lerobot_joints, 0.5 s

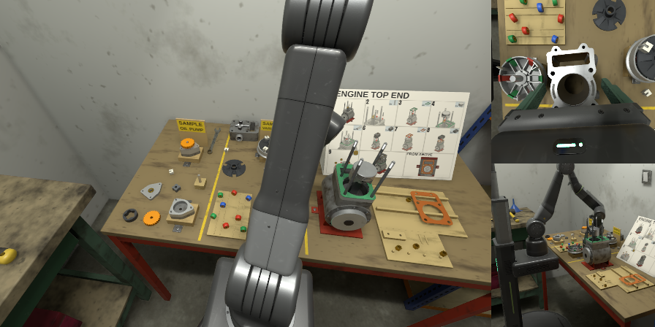R joints 10 36 98 26 56 57, 454 -48 919, -4 37 -93, 99 11 0, 110. Torso joints 474. Base. Head 9 46. Camera -89 12 1517, 69 11 -72, 15 -99 0
{"j1.pos": 10.1, "j2.pos": 36.1, "j3.pos": 97.6, "j4.pos": 25.9, "j5.pos": 55.7, "j6.pos": 57.1, "grip.pos": 100, "t1.pos": 474.3, "forward.pos": 0.0, "left.pos": 0.0, "turn_left.pos": 0.0, "pan.pos": 8.7, "tilt.pos": 45.8}

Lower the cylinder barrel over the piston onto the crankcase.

{"j1.pos": 10.2, "j2.pos": 37.0, "j3.pos": 97.7, "j4.pos": 26.2, "j5.pos": 54.8, "j6.pos": 56.5, "grip.pos": 63, "t1.pos": 474.3, "forward.pos": 0.0, "left.pos": 0.1, "turn_left.pos": 0.0, "pan.pos": 8.5, "tilt.pos": 45.7}
